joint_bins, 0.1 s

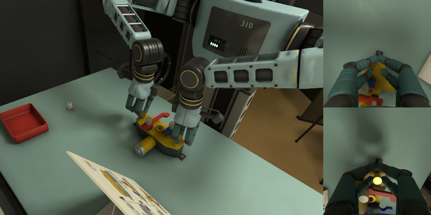R joints 105 39 -116 117 -89 75 62, 402 -135 76, 1 -8 -100, -97 -24 1, 0, tips 19 -8 128, 19 6 127, -19 16 131, -19 -15 131. L joints 107 21 -117 108 -80 70 95, 394 55 77, -2 8 -100, 97 25 0, 0, tips 19 8 128, 19 -3 126, -19 -15 131, -19 16 131. Torso joints 703. Base. Camera 796 229 524, -65 -45 -62, -64 76 12

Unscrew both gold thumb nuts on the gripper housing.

129 129 128 129 126 126 110 0 128 128 128 128 129 128 128 128 128 128 128 128 128 128 128 128 130 127 146 0 128 130 129 128 124 130 128 124 130 128 131 130 128 128 128 128
